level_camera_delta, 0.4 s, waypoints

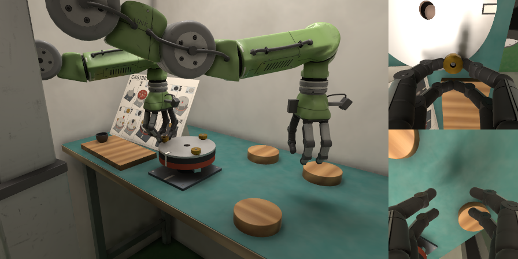R 268 265 629, 0 100 0, 3 0 -100, 49, tips 18 -33 147, 18 33 146, -18 33 147, -18 -32 147. L -115 295 860, 0 100 0, -72 0 -70, 21, tips 19 18 146, 18 -19 146, -18 -4 141, -18 6 141. Base. Camera 406, -1 30 95, 100 2 0

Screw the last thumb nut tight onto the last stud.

R500500500500500500501i500500500m500500500r500500500 L515502505500611500486t500473487i500539479m500523486r500478486 B500500500
